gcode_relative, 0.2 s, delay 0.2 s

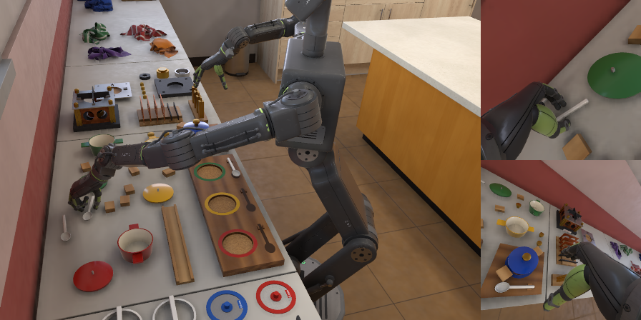R 387 -336 227, -1 0 -100, 100 0 -1, 96, tips 15 -12 123, 21 106 124, 4 106 125, -13 107 122, -28 104 102. L 677 216 14, -2 0 -100, -97 -25 2, 26, tips 15 -26 124, 23 -66 125, 6 -68 125, -10 -41 66, -22 -39 60. Base. Camera 73 1199 936, 10 -82 -56, -99 -15 4

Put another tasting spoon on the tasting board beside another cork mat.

T2 G91 G1 X0.0 Y0.0 Z0.0 A0.0 B0.0 C0.0 S14.5
T2 M100 (thumb) 0.1 -2.7 0.0
T2 M100 (index) 0.1 2.7 -0.4
T2 M100 (middle) 0.0 3.9 0.1
